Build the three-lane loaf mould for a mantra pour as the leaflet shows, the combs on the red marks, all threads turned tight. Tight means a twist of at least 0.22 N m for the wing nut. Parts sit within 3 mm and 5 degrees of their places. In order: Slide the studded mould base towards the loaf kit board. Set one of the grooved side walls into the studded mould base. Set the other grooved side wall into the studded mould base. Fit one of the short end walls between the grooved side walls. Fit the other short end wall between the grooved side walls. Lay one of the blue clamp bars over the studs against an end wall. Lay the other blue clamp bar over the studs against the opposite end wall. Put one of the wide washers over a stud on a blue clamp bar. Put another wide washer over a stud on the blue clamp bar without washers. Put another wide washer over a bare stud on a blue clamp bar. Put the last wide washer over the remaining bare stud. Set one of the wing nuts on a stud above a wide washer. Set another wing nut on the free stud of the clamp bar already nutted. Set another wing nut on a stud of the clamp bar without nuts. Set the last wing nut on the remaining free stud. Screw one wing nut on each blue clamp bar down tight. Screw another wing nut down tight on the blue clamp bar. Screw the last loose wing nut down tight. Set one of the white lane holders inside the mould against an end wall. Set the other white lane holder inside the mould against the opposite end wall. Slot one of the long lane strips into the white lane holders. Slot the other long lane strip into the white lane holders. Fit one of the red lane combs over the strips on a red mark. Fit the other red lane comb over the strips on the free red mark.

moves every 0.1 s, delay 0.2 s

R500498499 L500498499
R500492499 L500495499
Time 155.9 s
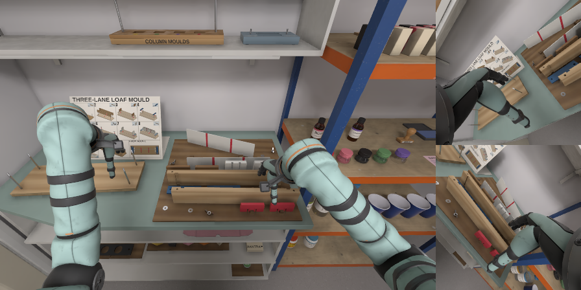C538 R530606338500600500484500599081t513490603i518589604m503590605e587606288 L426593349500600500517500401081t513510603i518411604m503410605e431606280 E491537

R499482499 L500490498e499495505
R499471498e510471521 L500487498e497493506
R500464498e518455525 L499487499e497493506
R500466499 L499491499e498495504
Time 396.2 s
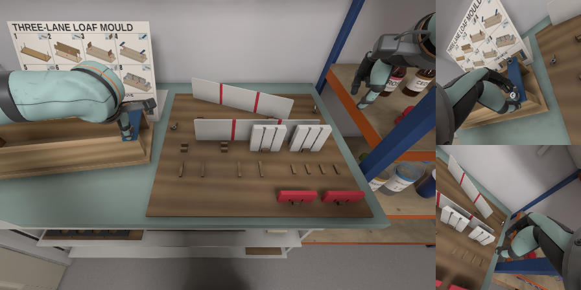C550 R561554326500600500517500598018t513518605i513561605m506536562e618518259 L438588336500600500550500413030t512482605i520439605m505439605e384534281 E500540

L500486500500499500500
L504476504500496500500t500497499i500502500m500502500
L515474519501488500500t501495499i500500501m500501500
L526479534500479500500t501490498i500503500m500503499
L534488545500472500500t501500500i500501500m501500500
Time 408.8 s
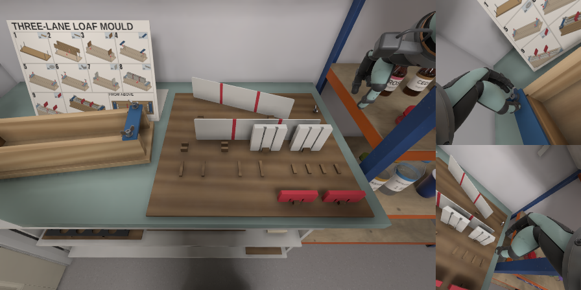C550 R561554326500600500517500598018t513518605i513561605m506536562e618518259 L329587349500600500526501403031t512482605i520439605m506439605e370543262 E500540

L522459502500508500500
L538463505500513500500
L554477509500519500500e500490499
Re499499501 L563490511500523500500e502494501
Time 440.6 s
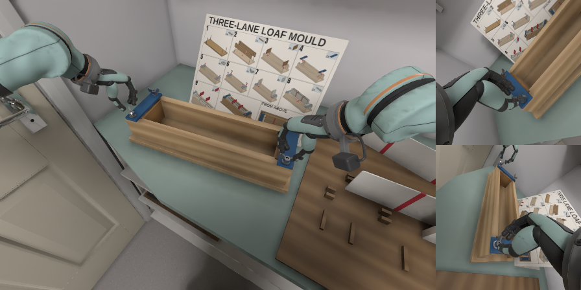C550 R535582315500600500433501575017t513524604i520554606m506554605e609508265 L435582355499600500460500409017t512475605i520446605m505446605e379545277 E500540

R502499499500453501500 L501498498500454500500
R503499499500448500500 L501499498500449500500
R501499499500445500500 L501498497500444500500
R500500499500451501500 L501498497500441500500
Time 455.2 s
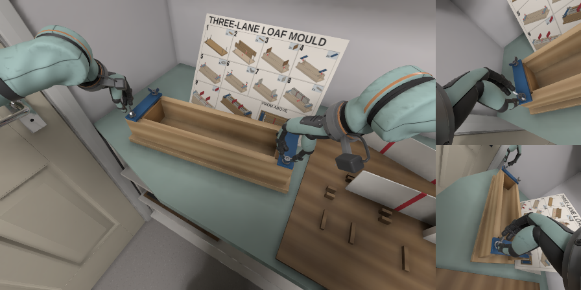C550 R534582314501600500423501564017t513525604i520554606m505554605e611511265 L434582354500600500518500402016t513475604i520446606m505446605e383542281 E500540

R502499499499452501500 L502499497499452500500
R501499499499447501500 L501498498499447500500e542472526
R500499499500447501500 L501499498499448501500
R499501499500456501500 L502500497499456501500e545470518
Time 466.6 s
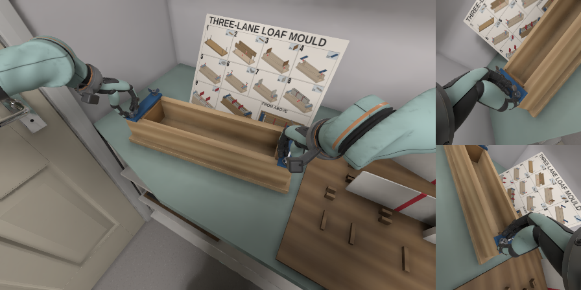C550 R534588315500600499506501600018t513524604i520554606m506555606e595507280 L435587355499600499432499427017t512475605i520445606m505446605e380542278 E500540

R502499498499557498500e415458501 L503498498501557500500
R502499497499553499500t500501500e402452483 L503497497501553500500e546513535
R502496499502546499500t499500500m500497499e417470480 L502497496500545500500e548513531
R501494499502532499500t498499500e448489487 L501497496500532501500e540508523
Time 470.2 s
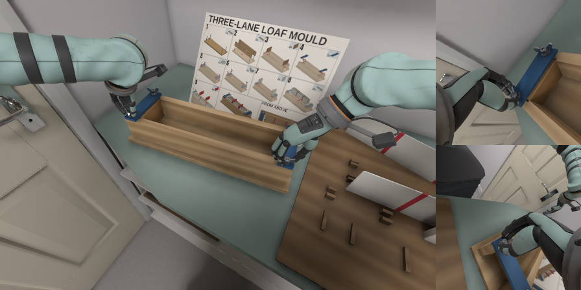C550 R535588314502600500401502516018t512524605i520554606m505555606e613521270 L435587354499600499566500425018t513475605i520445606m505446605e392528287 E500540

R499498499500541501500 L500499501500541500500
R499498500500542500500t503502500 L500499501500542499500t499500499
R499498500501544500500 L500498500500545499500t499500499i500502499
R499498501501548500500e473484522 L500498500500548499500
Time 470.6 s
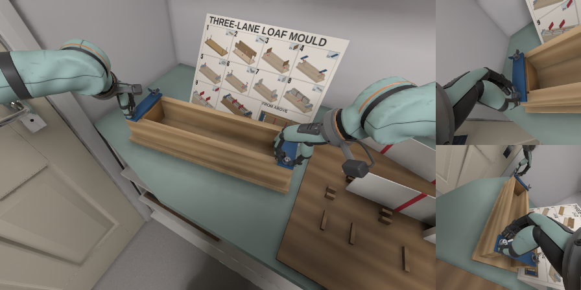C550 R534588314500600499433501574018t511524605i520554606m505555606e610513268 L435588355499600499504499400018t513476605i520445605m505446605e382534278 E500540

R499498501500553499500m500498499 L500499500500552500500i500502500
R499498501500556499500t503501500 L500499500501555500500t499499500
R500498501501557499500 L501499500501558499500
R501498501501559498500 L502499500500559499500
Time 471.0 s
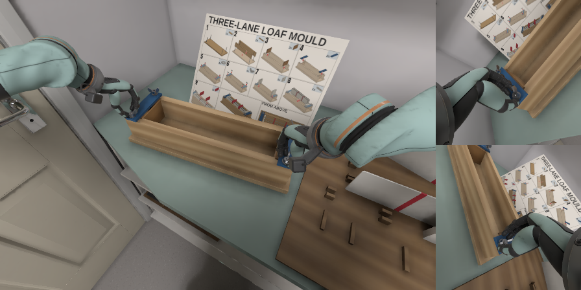C550 R534588315499600498502502600018t512524605i520554606m505555606e594504279 L435587355499600499435499424018t513476604i520445605m505446605e380540278 E500540

R501499500499559498500t503502499m500498499e422469508 L503499499500560500500
R501499499499555498500e410463491 L503498498500556500500e548516537
R502497499500548498500e417472484 L503498498501547500500t498499500i500502499e549515532
R501495499501535499500e443488487 L502498497501535501500
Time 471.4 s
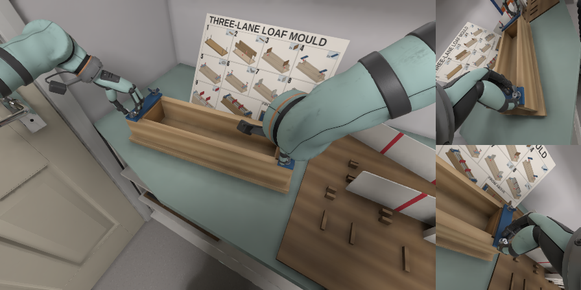C550 R534588316499600499578502563017t514525604i520554606m506555605e561490281 L436587356501600500400501502017t513476604i520446606m505446605e395549291 E500540

R501494499500517500500t500501500e475496493 L502495497500518502500
R501492498500495500500m500497499e500497496 L502493498500496503500t499500501e503505501
R500491498500468499500e522494495 L500491498500469502500e474513485
R499491496499449499500t500501500e554502501 L498490497500449501500e457511472
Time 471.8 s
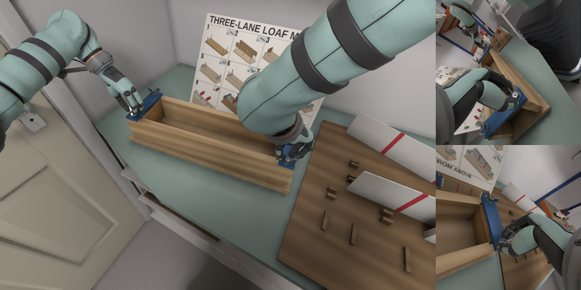C550 R535587316499600500597501525017t514525604i520554606m506555605e547486276 L436587355502600500409502542017t512475604i520446605m505446605e404550296 E500540

R499492496500443500500t499499500m500501500e583519508 L498490497500442500500t500499500i500499501
R500493498501442501500m500501501e588529503 L500491499500441500500t501500499
R502496499500442501500e581533493 L501495499500441500500
R502497498500441501500e573535483 L501497498501441500500
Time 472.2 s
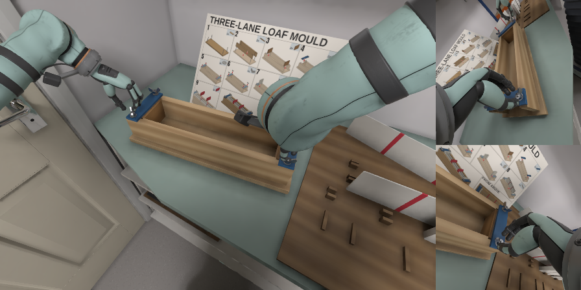C550 R534584315501600499561500579015t514526604i520554606m506553604e570487277 L436584356500600500402500478016t512475605i520447605m505446605e389553286 E500540

R502498497500441501500m500501500 L500498497501442500500
R502499497500444500500 L500498497501444499500
R502499498500450500500 L500498498501450499500
R501499499500456501500e518518492 L500498498500456500500
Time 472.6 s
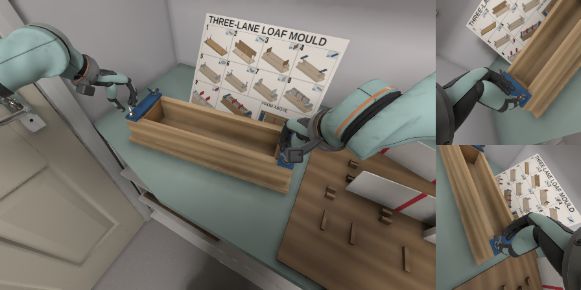C550 R534582315501600499476501597017t513524604i520554606m506554605e601501270 L435583355499600499456499410017t513475604i520446606m505446605e379545277 E500540

R501499500500458501500e518528500 L500499498500457500500
R501499500500456501500e516538508 L500499498500456500500
R502499499499454501500 L501498498500454500500
R502499499499450501500 L502498498499449501500
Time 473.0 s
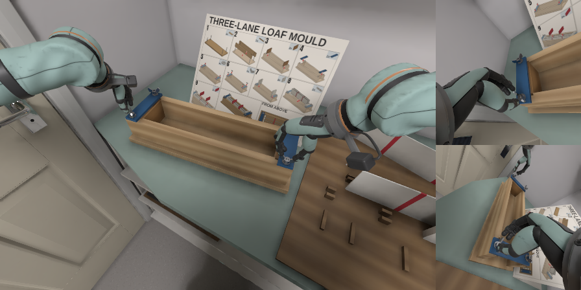C550 R535583315502600500414501551017t513524604i520554606m506555605e613516267 L435583355500600500534500406017t513475604i520446606m505446605e387539285 E500540

R501499499500445501500 L502498498499446501500
R500500499500451501500 L501500498500452501500e542476520
R499501499500461501500 L502502498499461501500e545466514
R499506498500476500500 L501505498500475500500e535471508
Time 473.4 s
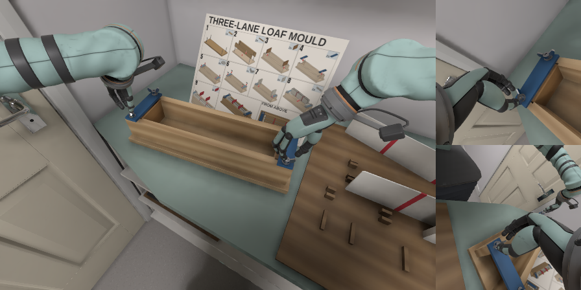C550 R535583314500600500403501477017t513524604i520554606m506555605e609525276 L435583354500600500589500455017t513475604i520446606m505446605e402529294 E500540

R500513498500491499500 L499509498501490500500e517491504
R500511498 L499509498
L499503499
hold
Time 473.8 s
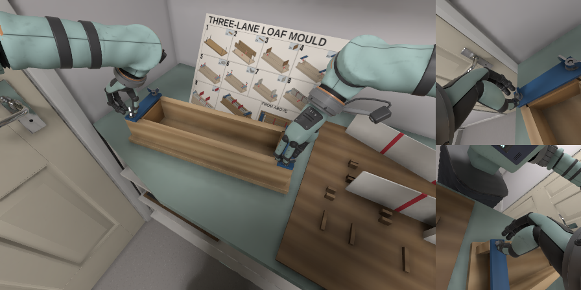C550 R535587314500600500414500449017t513524604i520554606m506555605e606528281 L435587354500600500599500484017t513475604i520446606m505446605e411522296 E500540

hold
R499498498500525500500 L499499499500525500500
R498498498500550500500 L498499499500550500500
R498498497501557500500 L498498497500557499500
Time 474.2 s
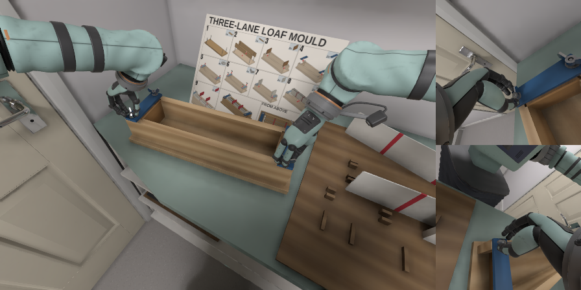C550 R535588314501600500411501454017t513524604i520554606m506555605e609527278 L436588354500600500598500479017t513475604i520446606m505446605e407524294 E500540

R498498497501556500500e508477476 L498498498501555499500
R498498499500550501500m499499500 L498499500501550500500i500502499
R497498499500544501500m499498500e494477493 L499499501500544500500
R498498498500542501500 L500499501500542499500
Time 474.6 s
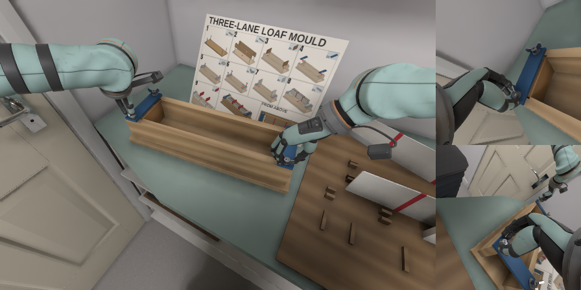C550 R535588314502600500406502535018t511524604i520554606m506555605e613519268 L435588354500600500550500413018t514476604i520444606m505446605e388531285 E500540

R499498499501544501500t502501501 L500499500500544499500t498499500i500502499
R499498500501546500500 L500498500500546499500
R498498501501549500500t503502500m500498499 L501499500500548499500i500502499
R499498501501553500500m500497499e456479531 L501499500500552500500
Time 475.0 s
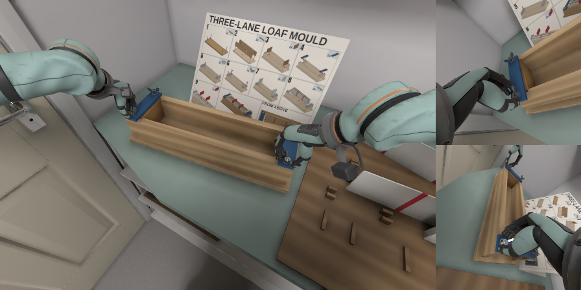C550 R535588314501600499440501580018t512524604i520554606m505555606e611514268 L435587354499600500494500400018t513476604i520445605m505446605e381535278 E500540

R500498501501556500500 L501499501500556500500
R500498501501558499500 L501498500500558500500i500503500
R500498500501559499500m500497499e427468518 L502498499500559499500
R501499499500559498500e415461503 L503498499500559499500
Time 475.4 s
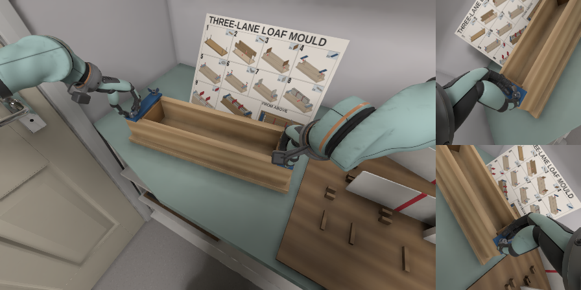C550 R534588315499600499525501597017t513524605i520554606m505555606e587502282 L435588355499600499419499442018t513476604i520445605m505446605e382544281 E500540

R502499498500555498500t501501500e406460487 L504498498501555499500e548516537
R502497499501547499500e419473482 L503498497501546500500e549515532
R501494499502534500500t499500500m500497499e448489487 L502497497500533501500t499499500
R501493498501516500500t499499500e478497494 L502495497500516502500i500503499
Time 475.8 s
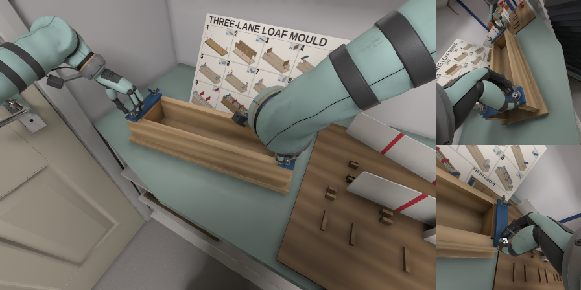C550 R535588315500600499589500546017t514525604i520554606m506555606e552487278 L436588355501600500403501523017t513476605i520446605m505446605e400551294 E500540

R502492498500494500500e502497496 L501492497500494502500e499506499
R500490497500469500500t499500500m499495498e527495497 L500490497500468501500e474514485
R499491496500453500500e552502502 L498490497500452501500
R499491497500447500500m499500500e571513505 L498490498501447500500
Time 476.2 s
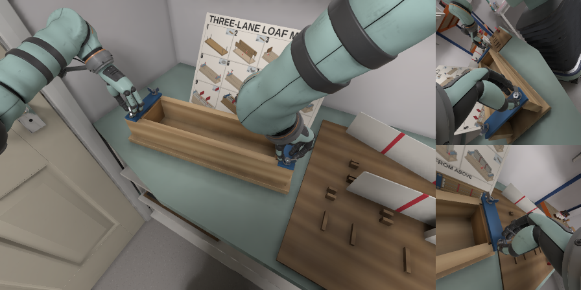C550 R535586315500600500592500538017t513524605i520554606m506554605e552484275 L436586355500600499405500531017t513476605i520447605m505446605e398553293 E500540

R500494498500447500500m500502501e582528506 L500493499501446500500i500498501
R502496499500447501500m500503501e580535498 L501495500500446500500t501500500
R503498499500447501500 L501497499500446499500
R502498498500447501500 L500497497501447499500
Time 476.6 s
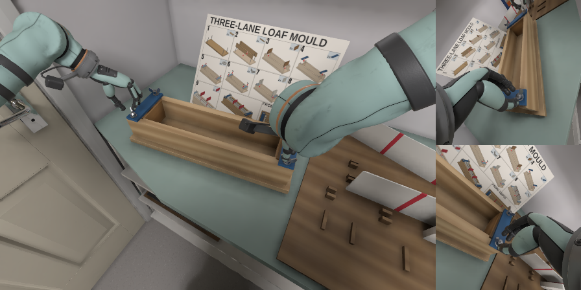C550 R534583315501600499537500593016t512524605i520554606m505553605e585494276 L435583356499600500412499453016t512475605i520447605m505446605e383552281 E500540

R501498497500448501500 L500497496501448500500
R501499497500452500500 L500498497501452500500
R502500498500455500500 L500499499500455499500
R501500499499457501500e517518493 L500499499500456499500
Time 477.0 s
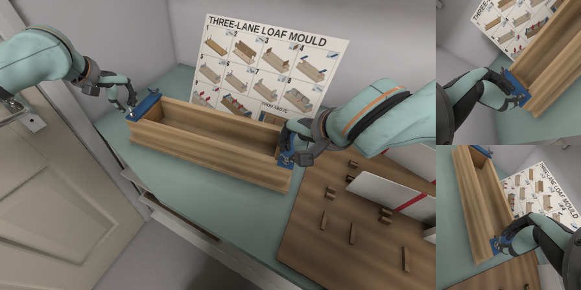C550 R534582315501600500460501592017t512524605i520554606m505554605e607506268 L435583355499600500472499404016t513475605i520446606m505446605e379544278 E500540

R501499500500459501500e515527501 L500499499500458500500
R502499500500457501500 L501498498500456500500
R502499499499451501500 L502498497500451500500
R501498499500447501500 L502498497499448501500
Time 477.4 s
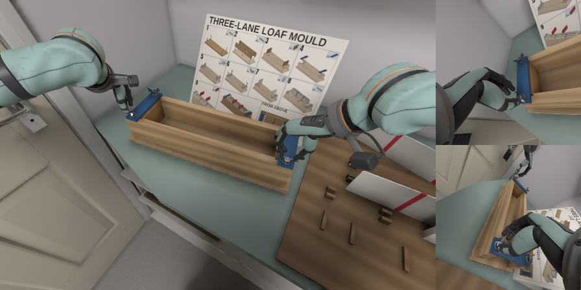C550 R535583314502600500413501548017t512524605i520554606m505554605e613516266 L435583355500600500536500407016t513475605i520446606m505446605e387540285 E500540

R500498499500446501500 L501499498499447501500
R500500499499450501500 L502500498499450501500e546466518
R500501499499459501500e483518527 L502502497499459500500
R500504498500471500500e489525521 L501502498500470500500e551455505
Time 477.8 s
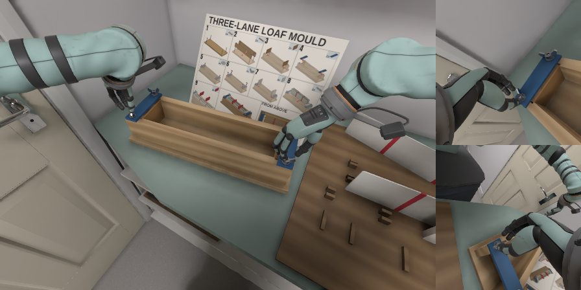C550 R535583314500600500404500472017t512524605i520554606m505554605e608524277 L435583354500600500591500459016t513475605i520446606m505446605e404528294 E500540

R500511497501486499500e494521513 L499506499501485501500
R500513498e498513506 L498509499
R499506499500500500500
L498502498
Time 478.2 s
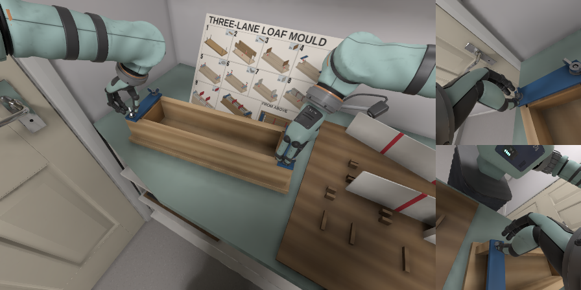C550 R535586314500600500420500440017t512524605i520554606m505554605e606532283 L436586354500600500600500494016t513475605i520446606m505446605e417517296 E500540

R499498499
hold
L500499499500505500500
L499500500500516499500
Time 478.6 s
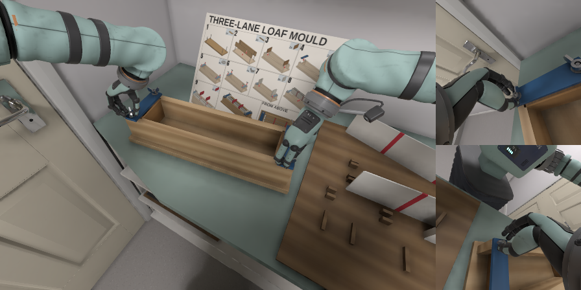C550 R535587314499600500420499440017t512524605i520554606m505554605e606532283 L436587353500600500600500494016t513475605i520446606m505446605e417517296 E500540

L497500499500527499500t500495500i500505500m500504500
L497499499500534500500i500506500m500505500
L498499499500538500500t500495500i500502500
L498499499500539499500t499500499i500500499m500505500
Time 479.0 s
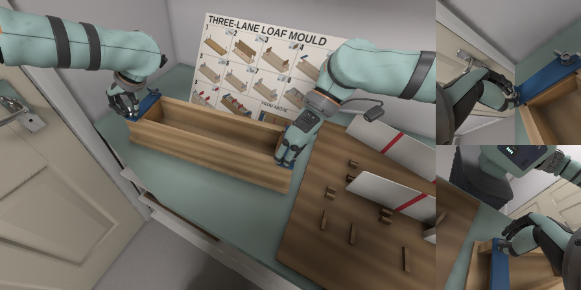C550 R535587314499600500420499440017t512524605i520554606m505554605e606532283 L435588354500600500594500465014t513474605i520448606m505447605e407519292 E500540

L498499500500539499500t499500499m500505500e469509484
L499499500500539500500m500505500
L499498500500539500500m500505500
L499499500500540499500t499494499i499504499m500501499
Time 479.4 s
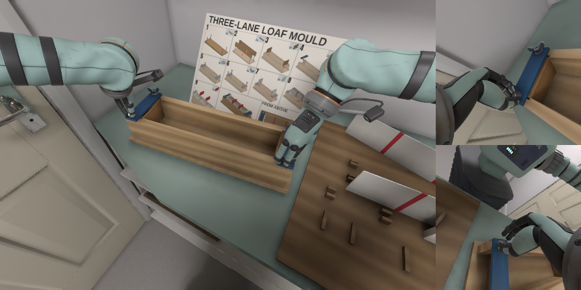C550 R535587314499600500420499440017t512524605i520554606m505554605e606532283 L435588354500600499558499418012t514475605i520447606m505453605e393523285 E500540

L500499500500540499500t499488496i499507498m500503497
L500498500500539500500t499481494i499510497m500505496
L500498500500539500500i499510497
L500498500500540499500i499511497
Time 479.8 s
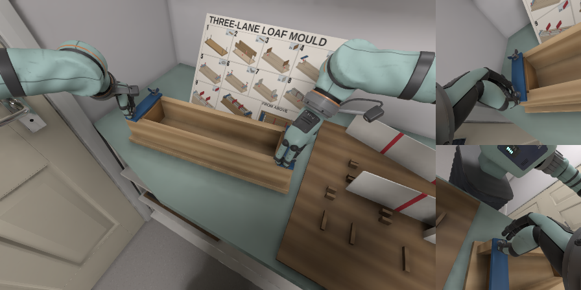C550 R535587314500600500420499440017t512524605i520554606m505554605e606532283 L435588355500600499501499400008t515473604i520447605m505457603e383528278 E500540

L501498501500539499500t498486495
L501498501500539499500i498512496
L502499500500540500500t496487495
L502499499500540500500
